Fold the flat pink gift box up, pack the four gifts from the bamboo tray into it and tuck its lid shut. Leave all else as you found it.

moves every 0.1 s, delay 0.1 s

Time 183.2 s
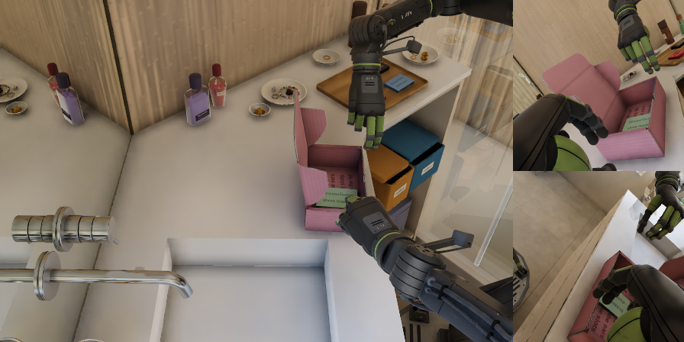C543 R567687497499600500504500400065t515507625i524586625m506587625r490540566l479539559e623638567 L552686421492586551536550421030t515475624i523431625m506431625r490460566l478461560e602636317

R513499554501489499500m499500500
R513498554501489499500t500499500i500501500m500501500
R513499554500489500500m501500500
R513501553500489500500i500499500
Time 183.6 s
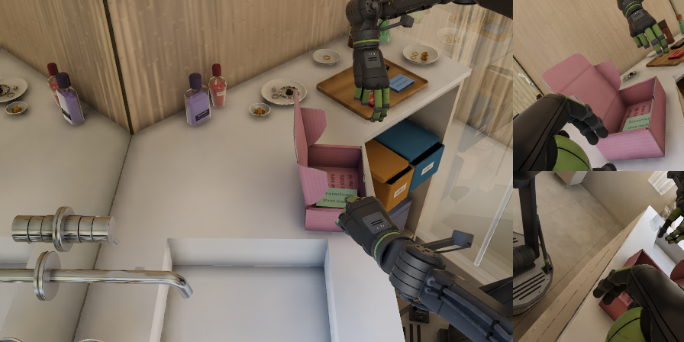C543 R573686521500600499521499402066t515507625i524587625m506587625r490540566l479539560e633634571 L552686421492586551536550421030t515475624i523431625m506431625r490460566l478461560e602636317

R513502554501489500500t500501500
R513503554501489500500t500501500
R513504552501489500500t500505500i500497500m500497500r500500499l500500499
R513505552501489500500t500499500i500499500m499500500l499500500
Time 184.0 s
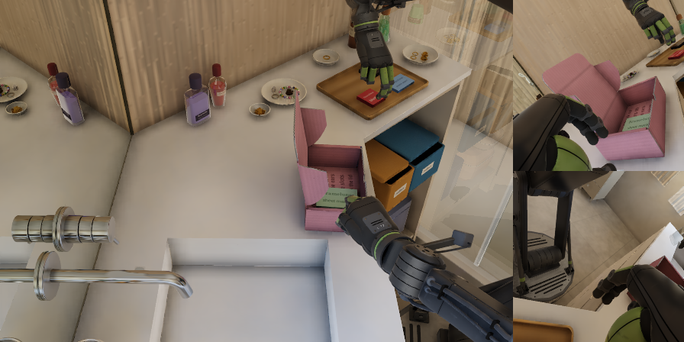C543 R578688545499600499537500407063t515508625i524586625m507586625r490540566l479539559e639632573 L552686421492586551536550421030t515475624i523431625m506431625r490460566l478461560e602636317

R513506553501489499500t500504500i500497500m500497500l500500499
R513507553501489499500t500499500i500501500m499500500l500500501
R513508552501489500500m500499500r500500501
R513508552501489500500t500499500i500501500
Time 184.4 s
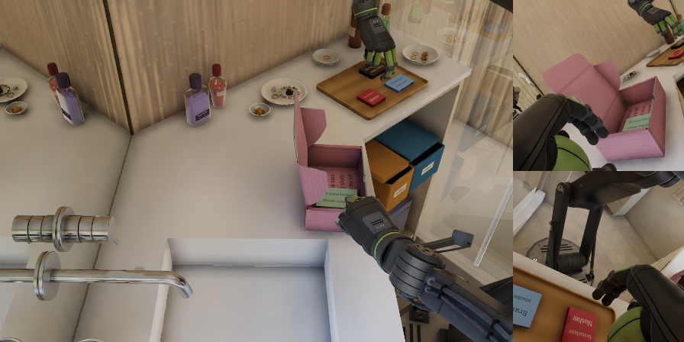C543 R584691569500600499551499414061t515509625i524585625m506585625r490540566l479539560e638632573 L552686421492586551536550421030t515475624i523431625m506431625r490460566l478461560e602636317

R512508552502489500500
R511508550502489500500
R510507542501491500500
R508505531501493500500
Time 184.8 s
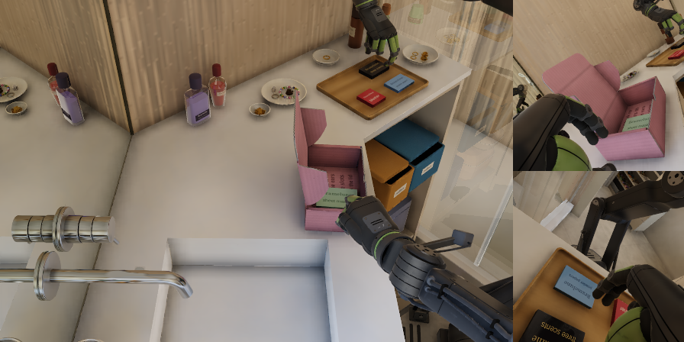C543 R589695590500600498563499423061t515509625i524585625m506585625r490540566l478539560e632633571 L552686421492586551536550421030t515475624i523431625m506431625r490460566l478461560e602636317

R505502517
R501500505
hold
hold
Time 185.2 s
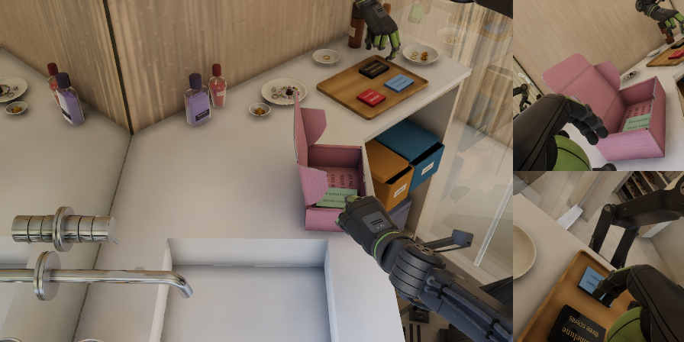C543 R590695595500600499566500425061t515509625i524585625m506585625r490540566l478539560e629634570 L552686421492586551536550421030t515475624i523431625m506431625r490460566l478461560e602636317

hold
hold
R500499498
R499499498
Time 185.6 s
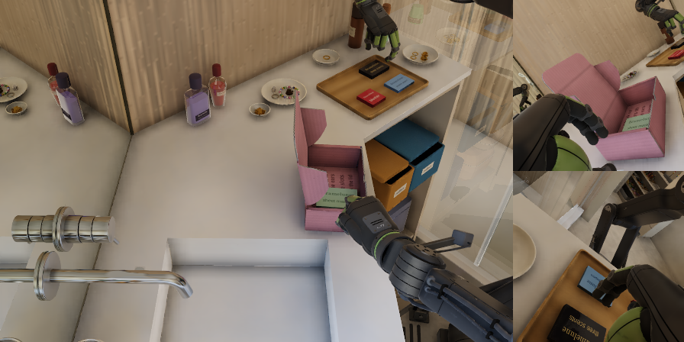C543 R590696595500600500566500425061t515509625i524585625m506585625r490540566l478539560e629634570 L552686421492586551536550421030t515475624i523431625m506431625r490460566l478461560e602636317

hold
hold
hold
R501513499500499500500t500502500i500498500m500498500r500500499l500500499
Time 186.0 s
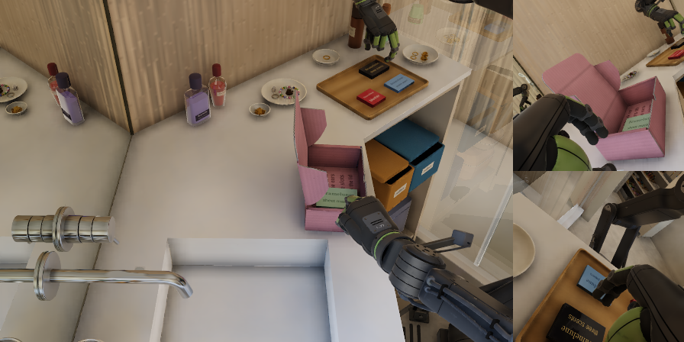C543 R589696594500600500566500425061t515509625i524585625m506585625r490540566l478539560e629634570 L552686421492586551536550421030t515475624i523431625m506431625r490460566l478461560e602636317

R501526499t500507499i500496500m500496499r500500497l501500498
R500528499501499500500t500502500i500498500m500499500r500500499l501500500
R500523499t500499500i500501500m500501500r500500501
R501513499l500500501
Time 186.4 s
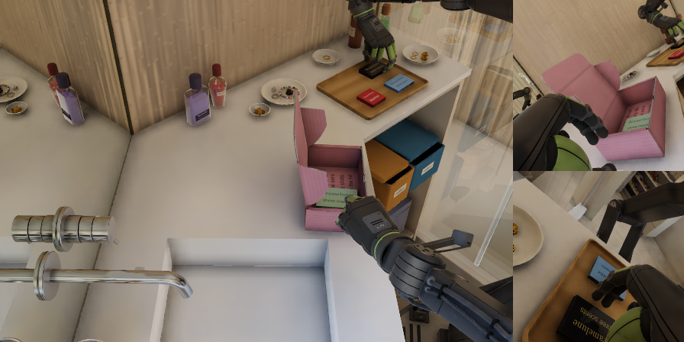C543 R589707594500600500567500426056t515512624i524583625m506583625r490540565l479539559e625639567 L552686421492586551536550421030t515475624i523431625m506431625r490460566l478461560e602636317

Ri500501500
Rt500498500i500501500
Rt500506500i500495500m500495500
Rt500510500i500495500
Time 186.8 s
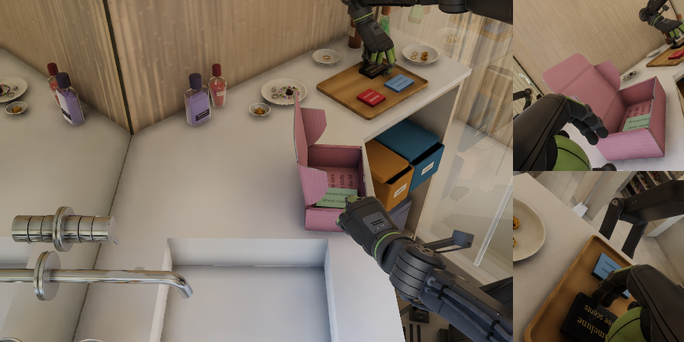C543 R589708594500600500567500426057t515510624i524582625m506582625r490540566l479539560e624639567 L552686421492586551536550421030t515475624i523431625m506431625r490460566l478461560e602636317

hold
Rt500504500i500495500m500496500
Rt500499499i500495500m500500501
hold
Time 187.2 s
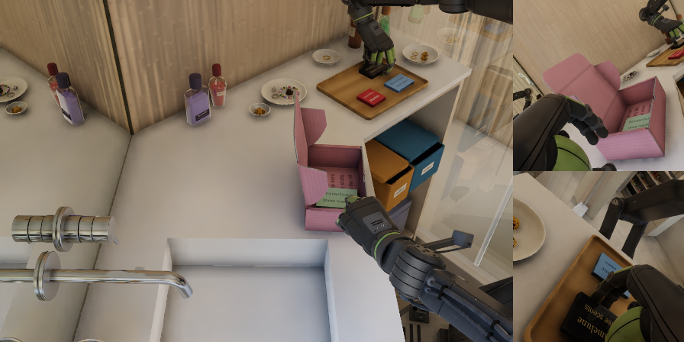C543 R589708594500600500567500426049t515515625i524579625m506578625r490540566l479539560e625639567 L552686421492586551536550421030t515475624i523431625m506431625r490460566l478461560e602636317

Rt500499500i500495500m500501500
Rt500502500i499500500m501500500
Rt501507500i499498500m500498500r500500499l500500499
Rt501512499i499495499m500495499r500500497l501500497
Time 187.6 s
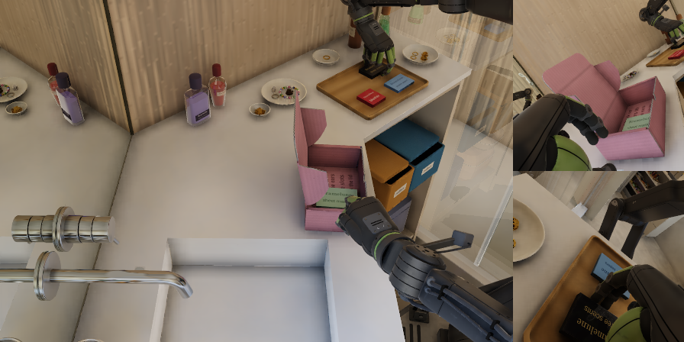C543 R589708594500600500567500426048t515514624i524578625m506578625r490540566l479539560e624639567 L552686421492586551536550421030t515475624i523431625m506431625r490460566l478461560e602636317

Rt501514499i500493500m500493499
Rt501512498i500493499r500500497
Rt500513498i500492499m500493499r500500497l501500497
Ri499492499
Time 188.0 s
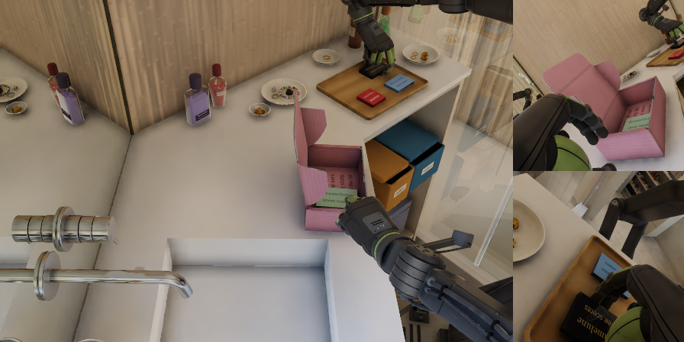C543 R589708594500600500567500426045t515517624i524577625m507577625r490540562l479539556e624639567 L552686421492586551536550421030t515475624i523431625m506431625r490460566l478461560e602636317

Rr500500497
R501499500r500500497l500500498
R500490500
R500478500
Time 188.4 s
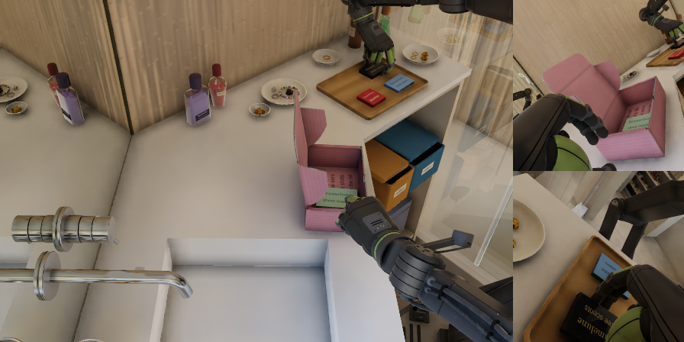C543 R589706594500600500567500426045t515517624i524576625m506576625r490540559l479539553e625638567 L552686421492586551536550421030t515475624i523431625m506431625r490460566l478461560e602636317

R500469497m500493498r500501498l500501498
R500467492500501500500
R496474477499505500500
R492481461499508500500r499501499l500501499e517491507
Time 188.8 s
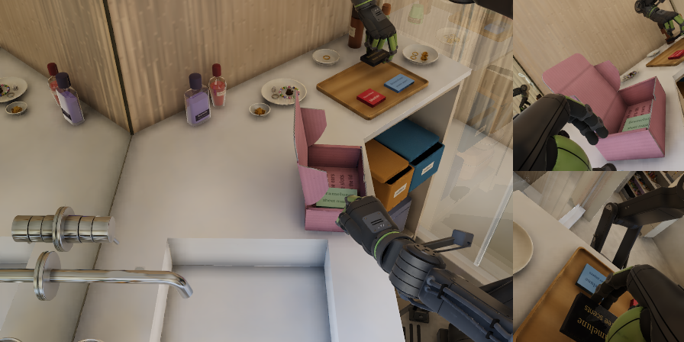C543 R588694590500600500565500424045t515516624i524576625m507576625r491541557l479540552e631633571 L552686421492586551536550421030t515475624i523431625m506431625r490460566l478461560e602636317

R490487452500510500500
R489490449500511500500
R489492448499511500500r500502499l500501500
R489492448499511500500
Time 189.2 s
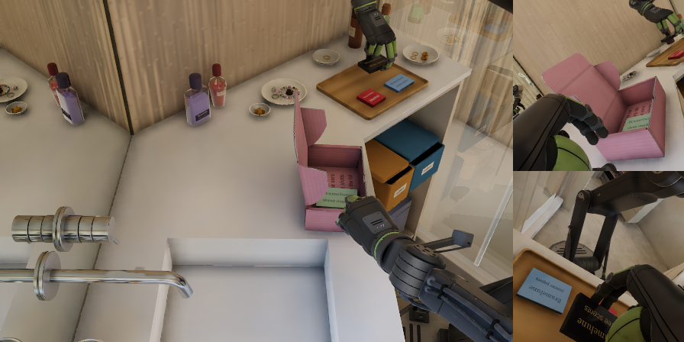C543 R583690568500600501552500415045t515516624i524576625m507576625r490542556l478541551e638631573 L552686421492586551536550421030t515475624i523431625m506431625r490460566l478461560e602636317

R488493448499511500500
R488494448499511501500
R489494448499510501500
R489495447499510500500
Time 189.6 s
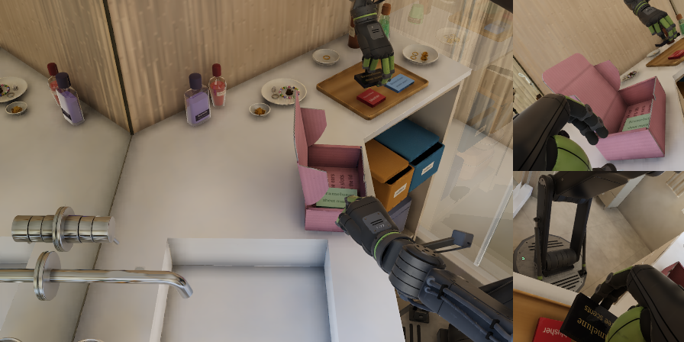C543 R578687546500600500538500408045t515516624i524576625m507576625r490543556l478542551e638632573 L552686421492586551536550421030t515475624i523431625m506431625r490460566l478461560e602636317

R488497447499511500500
R488497448500511500500
R489497448500511501500
R489498448499511501500
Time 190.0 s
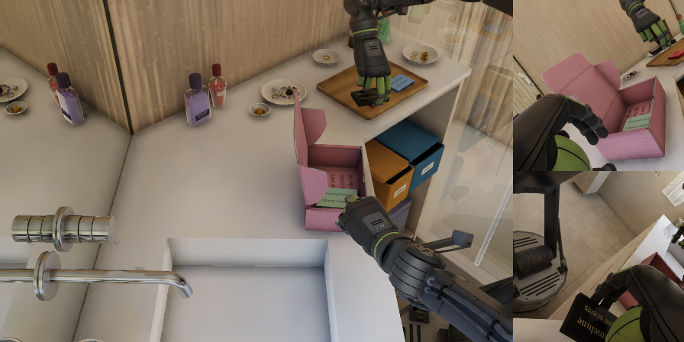C543 R573686523500600501523501403045t515516624i524576625m507576625r490543556l478542551e633634571 L552686421492586551536550421030t515475624i523431625m506431625r490460566l478461560e602636317

R489500449499511500500
R489500449499510500500e478507491
R489500449499510501500e476506489
R489501449500511501500
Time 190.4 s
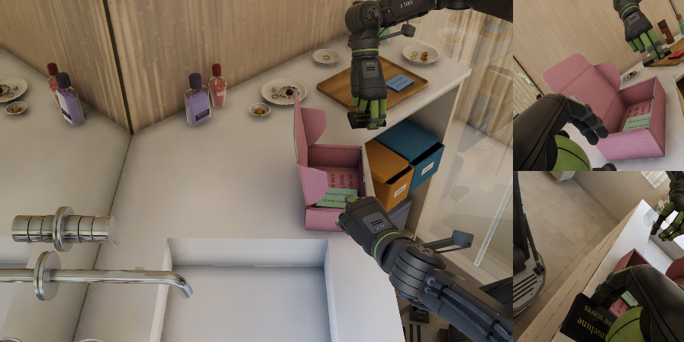C543 R568687500500600500507500400045t515516624i524576625m507576625r490543556l478542551e623638567 L552686421492586551536550421030t515475624i523431625m506431625r490460566l478461560e602635317

R489501449500511500500
R489501451499510500500
R486502454499508501500
R483503460500506501500
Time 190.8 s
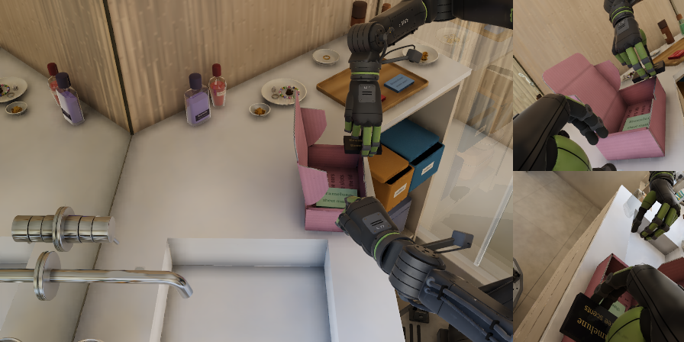C543 R562688479500600500493500400045t515516624i524576625m507576625r490543556l478542551e611642559 L552686421492586551536550421030t515475624i523431625m506431625r490460566l478461560e602635317

R480503466
R478504471500502500500
R479504477
R483503482
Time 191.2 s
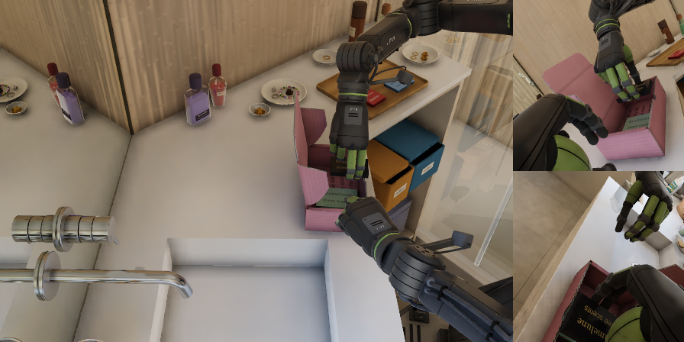C543 R552690465501600501489501401045t515516624i524576625m507576625r490543556l478542551e599645548 L552686421492586551536550421030t515475624i523431625m506431625r490460566l478461560e602635317

R491501490
R498499497
R501498501499500501500
hold
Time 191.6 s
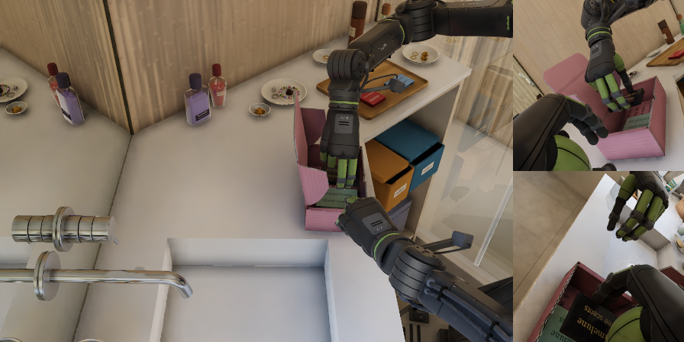C543 R549690462500600500489500401045t515516624i524576625m507576625r490543556l478542551e596645545 L552686421492586551536550421030t515475624i523431625m506431625r490460566l478461560e602635317

R502501501
R501511499
R501521498
R501527498t501512499i500494500m499494499
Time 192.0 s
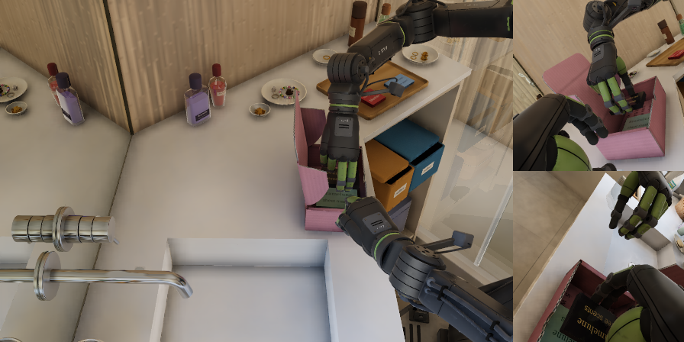C543 R549695462500600500489500401045t515516624i524576625m507576625r490543556l478542551e597648544 L552686421492586551536550421030t515475624i523431625m506431625r490460566l478461560e602635317

R501528499500501500500
R501522499
R501514500t501509499i500496499m500495499
R501506501t500503500i500499500m500498500
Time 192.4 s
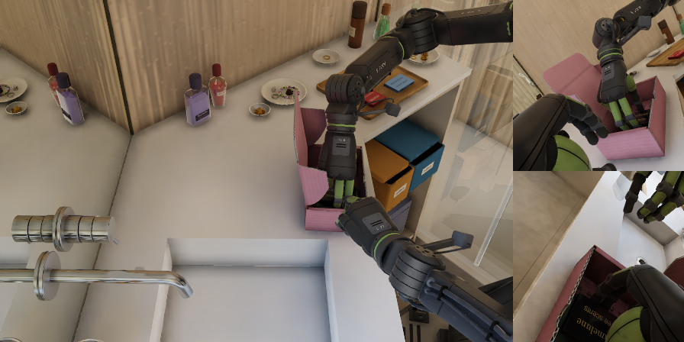C543 R549705461500600500488500401045t515516625i524576626m506576625r490543556l478542551e598652542 L552686421492586551536550421030t515475624i523431625m506431625r490460566l478461560e602635317

R501501501t500499500i500501500m500501500
Rt500497500i500503500m500503500
Rt500495500i500505500m500505500
Rt500494500i500507500m500507500r500500503l500499501
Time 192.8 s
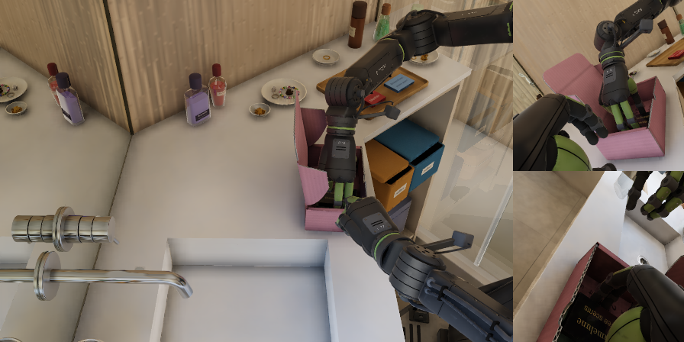C543 R549706461500600500488500401051t515513625i524579626m506579625r490543556l478542551e598653542 L552686421492586551536550421030t515475624i523431625m506431625r490460566l478461560e602635317

Rt500494500i500505500m500505500r500499504l501498505
Rt500498500m500502500r500498507l500499504
Rt500501500l500499503
Rr500500503l500500502
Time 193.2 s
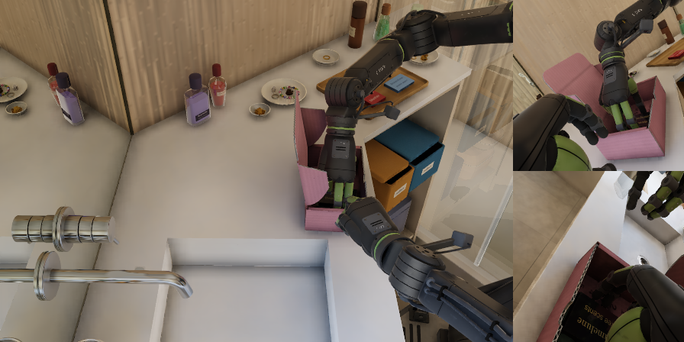C543 R549706461500600500488500401060t515509625i524584626m506584625r490541562l478540555e598653542 L552686421492586551536550421030t515475624i523431625m506431625r490460566l478461560e602635317

Ri500499500r500500502
Rr500500502l501500502
hold
Rl500500502
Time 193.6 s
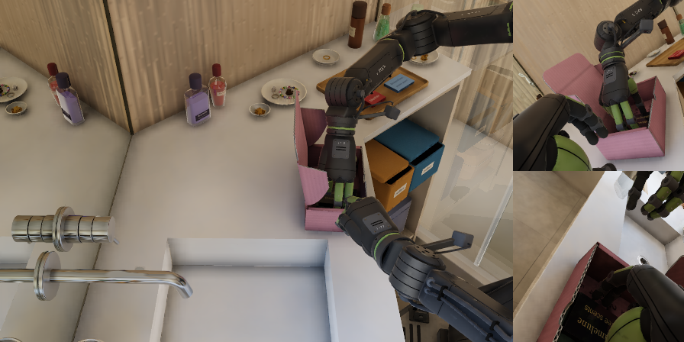C543 R549706461500600500488500401059t515510625i524583626m506584625r490541565l479540557e598653542 L552686421492586551536550421030t515475624i523431625m506431625r490460566l478461560e602635317

Rr500499501
hold
R502499502
Rl501499501
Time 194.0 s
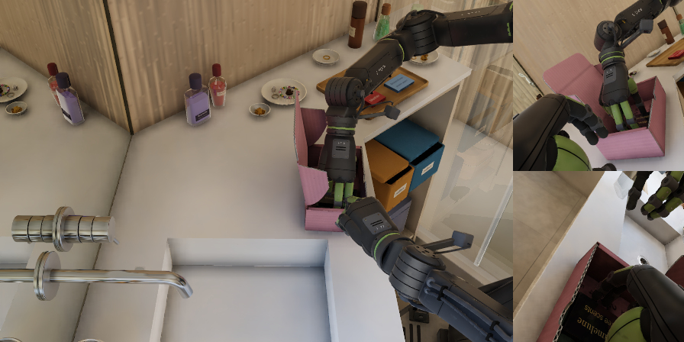C543 R549706461500600500488500401059t515510625i524583626m506584625r490540566l478540559e598653542 L552686421492586551536550421030t515475624i523431625m506431625r490460566l478461560e602635317

hold
hold
R501485501
R501471501
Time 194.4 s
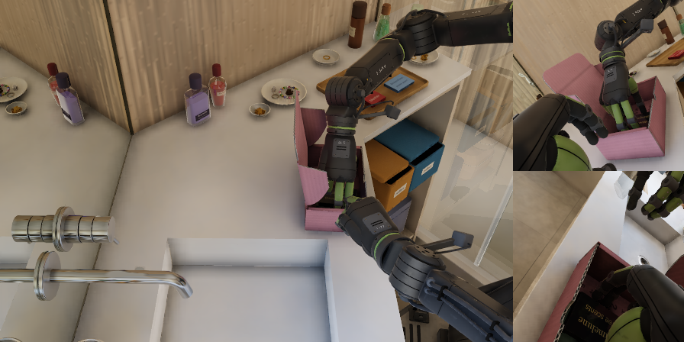C543 R549704461500600500488500401059t515510625i524583626m506584625r490540566l479539560e598652543 L552686421492586551536550421030t515475624i523431625m506431625r490460566l478461560e602635317

R503461503e495480508
R508460508
R520471520
R531486534500499500500
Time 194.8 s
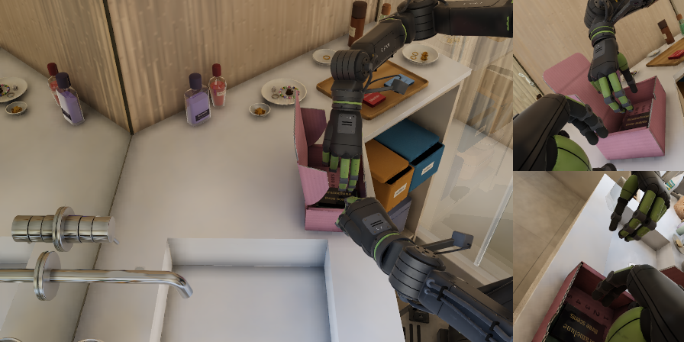C543 R553689466500600500488500401059t515510625i524583626m506584625r490540566l479539560e600644549 L552686421492586551536550421030t515475624i523431625m506431625r490460566l478461560e602636317

R534495543500496500500
R531496546500493500500
R526497549500490499500
R523498550500489499500
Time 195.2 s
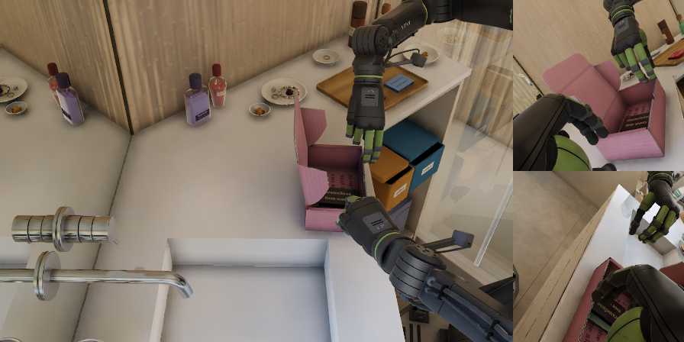C543 R567687485499600500497500400059t515510625i524583626m506584625r490540566l479539560e617641563 L552686421492586551536550421030t515475624i523431625m506431625r490460566l478461560e602636317

R521498551500488500500
R521498551500487500500i500501500
R521499551501487499500
R521500551501488499500
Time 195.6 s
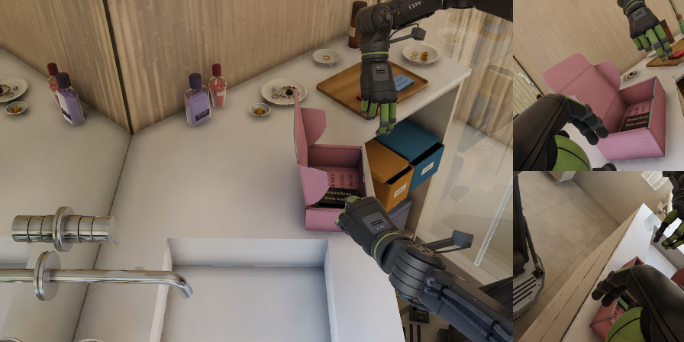C543 R576686508500600500516500401059t515510625i524584626m506584625r490540566l479539560e632636570 L552686421492586551536550421030t515475624i523431625m506431625r490460566l478461560e602636317

R521501551500488500500
R521502551500488500500
R521503551501488499500
R521504550501488500500
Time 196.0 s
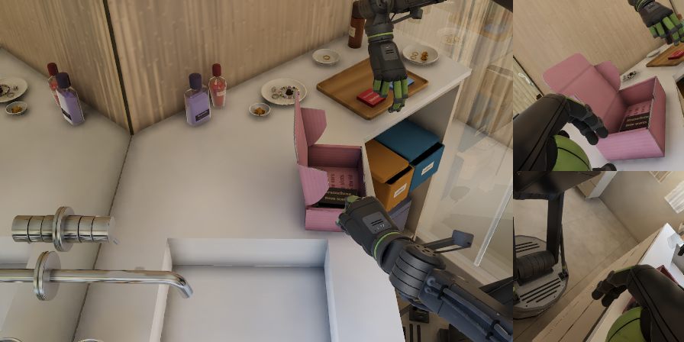C543 R585687530500600500534500406059t515510625i524584626m506584625r490540566l479539560e643631574 L552686421492586551536550421030t515475624i523431625m506431625r490460566l478461560e602636317

R521506549501488500500
R521508550501487499500t500499500m500501500
R521508550501487499500
R521509549501488500500
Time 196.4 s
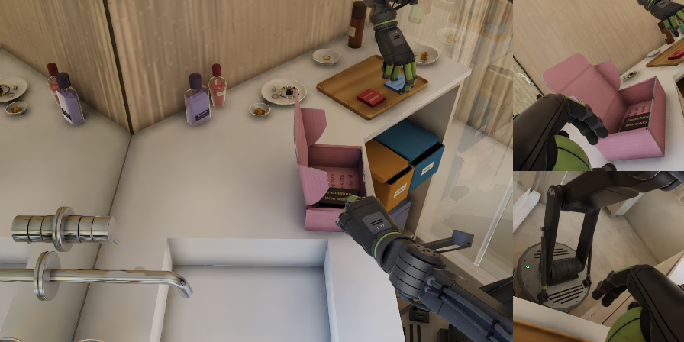C543 R594690553500600500551500414060t515510625i524584626m506584625r490540566l479539560e650628574 L552686421492586551536550421030t515475624i523431625m506431625r490460566l478461560e602636317

R521509548501488500500
R520508547501489500500
R517507539501490500500
R513506529501492500500
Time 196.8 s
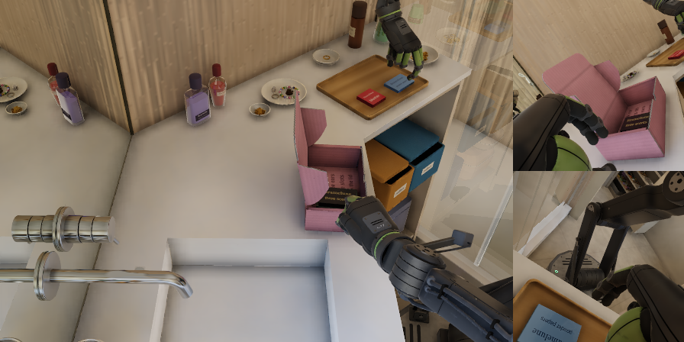C543 R602694573500600499564500423060t515509625i524584626m506584625r490540566l479539560e652627575 L552686421492586551536550421030t515475624i523431625m506431625r490460566l478461560e602636317

R506503515
R502500504
hold
hold
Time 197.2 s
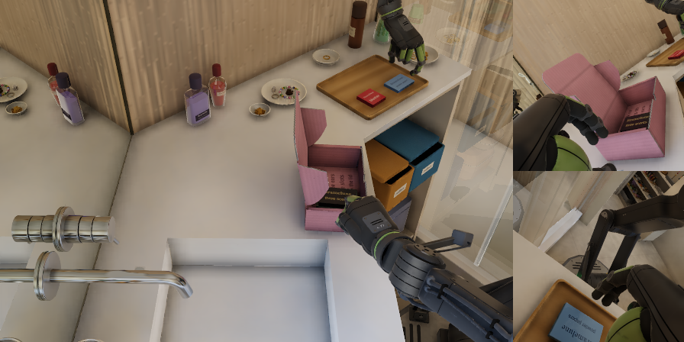C543 R604696577500600500567500426060t515509625i524584626m506584625r490540566l479539560e652627575 L552686421492586551536550421030t515475624i523431625m506431625r490460566l478461560e602636317

R500498499500500500500
hold
R501506499
R502520498
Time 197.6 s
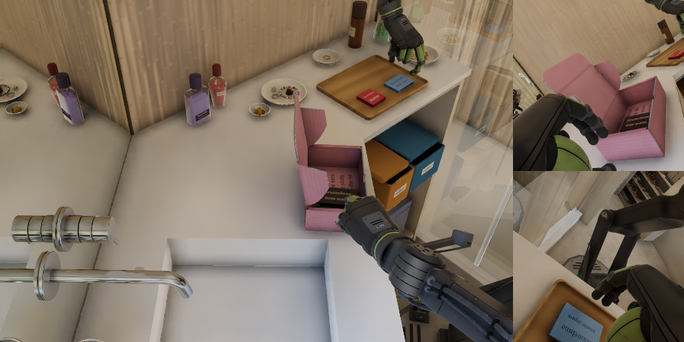C543 R604697577500600500567500426060t515509625i524584626m506584625r490540566l479539560e652628575 L552686421492586551536550421030t515475624i523431625m506431625r490460566l478461560e602636317

R502528498
R502527499e492506499
R501518500
R501507500
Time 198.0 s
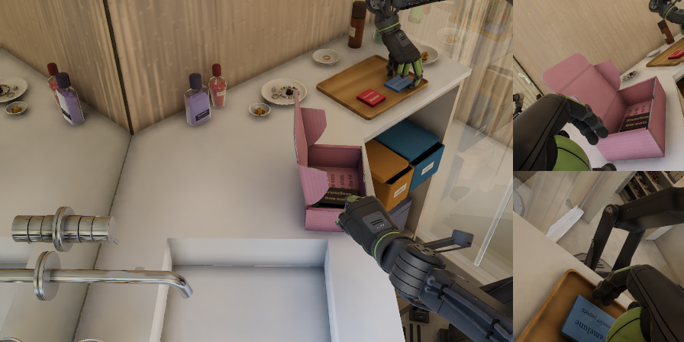C543 R604708577500600500567500426060t515509625i524584626m506584625r490540566l479539560e649631574 L552686421492586551536550421030t515475624i523431625m506431625r490460566l478461560e602636317

hold
Rt500511500i500489500m500489500
Rt500504500i500499500m500498500
Rt501508499i499496499m500496499r500501498l500501498
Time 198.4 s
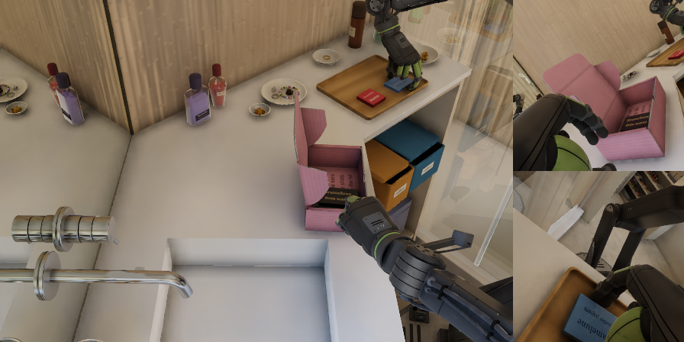C543 R604708577500600499567499426050t515514625i524580626m506578625r490540566l479539560e649631574 L552686421492586551536550421030t515475624i523431625m506431625r490460566l478461560e602636317

Rt501513498i499493499m500494499r500500497l501500497
Rt501513498i499492499m500493499l501500497
Rt501511499i500492500m500493499r500500497l501500497
Rt500511499m500492499r500500497
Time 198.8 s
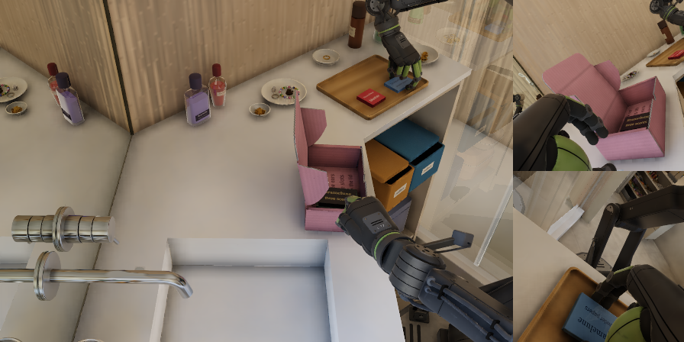C543 R604708577500600500567500426046t515518624i524579625m506578625r490540563l479539556e649631574 L552686421492586551536550421030t515475624i523431625m506431625r490460566l478461560e602636317

Ri500493499r500500497l500500498
Rt500512498i499492499r500500497l500500498
R500495500
R500484500i499494499r500501497l500501498
